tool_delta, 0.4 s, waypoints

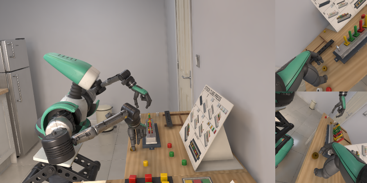R -46 504 1174, 0 100 0, 18 0 98, 53, tips 15 12 125, 24 81 126, 7 81 125, -10 40 66, -22 39 59. L -1 437 1605, -1 100 0, -98 -2 18, 43, tips 15 -18 124, 24 -76 125, 6 -76 125, -10 -41 66, -21 -39 60. Base. Camera 544, -1 21 98, 100 7 0

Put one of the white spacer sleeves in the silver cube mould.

R500500500500500500501t501499500i500500500m500500500r500500500l500500500 L414534524494499499500t500500500i500500500m500500500r500500499l499500499 B500500500
